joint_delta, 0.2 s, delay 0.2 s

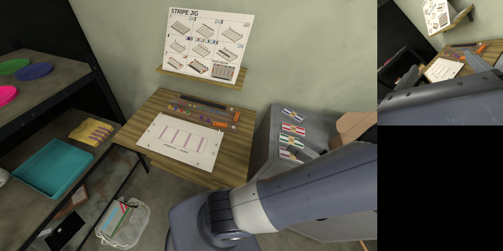R joints 104 34 102 63 109 59, 176 -309 311, 94 32 -7, 28 -89 -35, 110. Torso joints 513. Base. Camera 14 130 736, 63 -18 -76, -28 -96 0

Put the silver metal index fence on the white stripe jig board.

R501502498500501501500 B570572483
